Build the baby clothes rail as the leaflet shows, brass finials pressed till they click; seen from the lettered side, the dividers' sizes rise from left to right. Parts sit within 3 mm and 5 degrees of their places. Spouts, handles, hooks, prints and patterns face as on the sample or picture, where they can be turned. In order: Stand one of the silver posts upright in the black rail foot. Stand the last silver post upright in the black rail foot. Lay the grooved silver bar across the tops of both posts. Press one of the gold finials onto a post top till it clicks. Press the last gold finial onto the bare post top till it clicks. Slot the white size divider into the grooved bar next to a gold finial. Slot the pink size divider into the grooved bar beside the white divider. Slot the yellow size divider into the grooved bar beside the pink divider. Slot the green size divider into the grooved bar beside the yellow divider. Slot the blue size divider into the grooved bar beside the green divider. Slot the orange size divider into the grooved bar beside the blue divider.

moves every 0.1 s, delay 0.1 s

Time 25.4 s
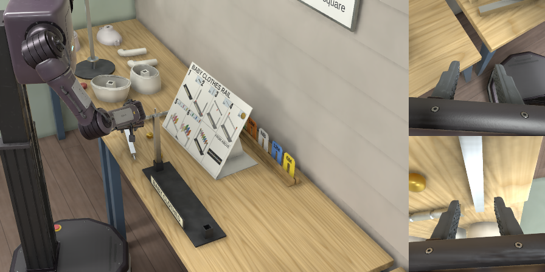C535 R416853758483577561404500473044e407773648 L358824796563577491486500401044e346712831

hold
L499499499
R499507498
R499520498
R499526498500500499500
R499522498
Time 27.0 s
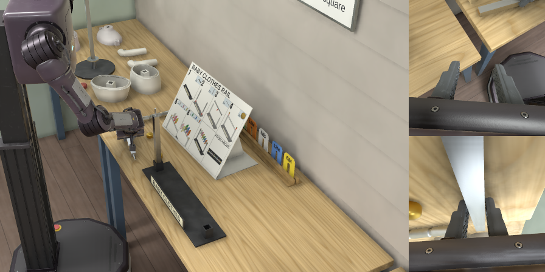C535 R416864758483578561404500472020e405774653 L358824796563577491486500401044e346712831

hold
hold
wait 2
R499484498
R500470495498500499500
R500463482495500497500
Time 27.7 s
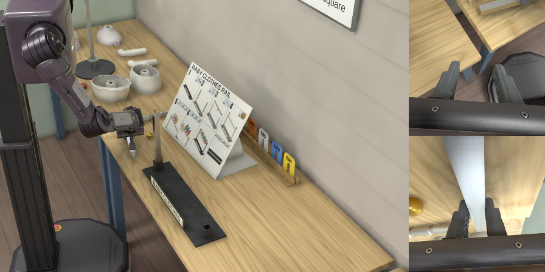C535 R416860757483578560404500473019e406774651 L358824796563577491486499401044e346712831

R501465464492499495500
R501470453492499495500
R501474449494499496500e504490458
R500477447495499498500e502488457
R501478448496500498500e500487458
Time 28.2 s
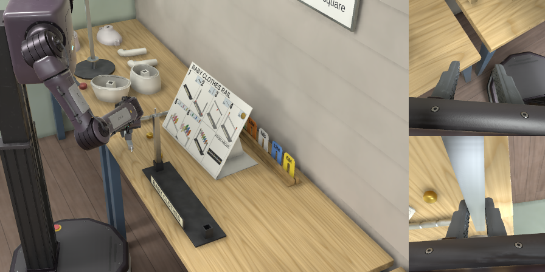C535 R417844735489587548404504471019e408771630 L358824796563577491486500401044e346712831

R501480448496500498500
R501480447496499498500
R503481446496499498500
R505482446495500498500
R510483447495500497500
